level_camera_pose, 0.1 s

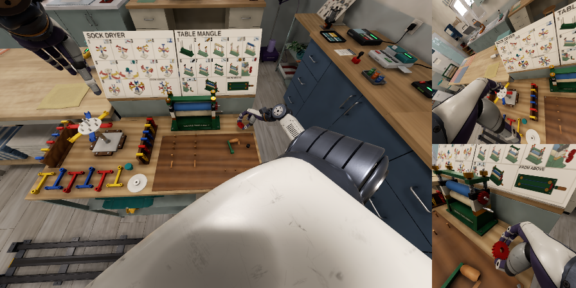R 147 622 531, -53 83 -16, -35 -4 94, 34, tips 15 22 124, 24 72 125, 6 71 125, -10 42 56, -22 42 51. L -317 214 334, 0 100 0, 63 0 -78, 96, tips 15 12 123, 21 -106 124, 4 -106 125, -13 -107 122, -28 -104 102. Base. Head -39 57. Camera 692, 0 84 54, 100 0 0
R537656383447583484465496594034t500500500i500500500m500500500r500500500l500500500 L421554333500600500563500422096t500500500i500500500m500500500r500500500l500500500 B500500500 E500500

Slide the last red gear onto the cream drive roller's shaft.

R534654386435574482471497596020t500513498i499493499m500495498r500502499
